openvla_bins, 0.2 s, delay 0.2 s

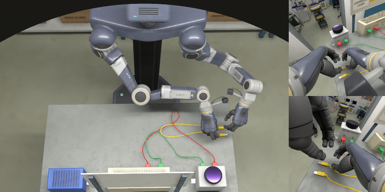R 370 187 1879, 40 49 77, -10 87 -49, 24, tips 15 27 125, 23 67 126, 7 66 125, -10 40 66, -22 39 60. L 410 133 1815, -37 36 85, 1 -92 40, 21, tips 15 -29 124, 24 -65 125, 6 -65 125, -10 -40 66, -22 -39 60. Base. Camera 1866, 0 -40 -92

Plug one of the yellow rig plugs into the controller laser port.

128 128 128 128 128 128 63 128 128 128 128 128 128 128 128 128 128 128 128 128 128 128 128 128 128 128 128 128 55 128 128 128 128 128 128 128 128 128 128 128 128 128 128 128 128 128 128
